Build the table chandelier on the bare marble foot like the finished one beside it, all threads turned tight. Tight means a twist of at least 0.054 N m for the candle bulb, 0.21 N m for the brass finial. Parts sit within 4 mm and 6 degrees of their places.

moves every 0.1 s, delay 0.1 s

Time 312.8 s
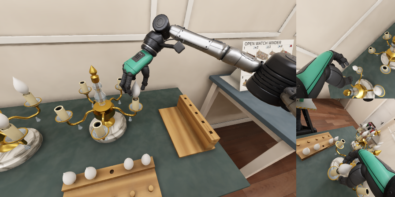C540 R492567340497600500423498436041t515519624i523575625m507574625r490540566l479539559e576532307 L391514320501600500505500400035t515478625i523428626m507428625r490460566l478461559e379519232 E486532

R499500500501473499500
hold
hold
hold
hold
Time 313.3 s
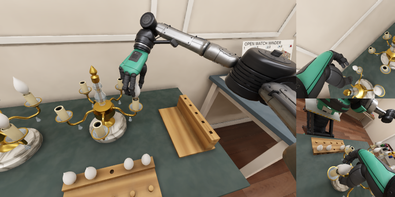C540 R491567340497600500449499414041t515519624i523575625m507574625r490540566l479539560e563530309 L391514320501600500505500400035t515478625i523428626m507428625r490460566l478461559e379518232 E486532

R500500499500501500500t500502500i500498500m500498500
R500500499500503500500t500505500i500495500m500495500
R500500499500504500500i500495500
R500500500499507500500t500504500i500495500m500495500
R500500500499524500500t500499500i500499500m500499500e524499496
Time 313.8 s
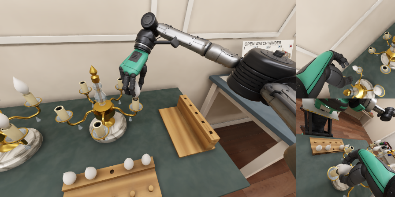C540 R491567339497600500445499416032t515523624i523570625m507570625r490540566l479539560e564531309 L391514320501600500505500400035t515478625i523428626m507428625r490460566l478461559e379518232 E486532

R501500500499544500500t501505499i500498499m499497499r500500499l500500499
R502500499499555500500t501511498i500496499m499495498r500500497l500500497
R501500499498558501500t501514497i499494499m500494498e550493481
R500500499498557501500r500500497l501500497
R500500499499556501500t501512497i499492498m500492497r500500497
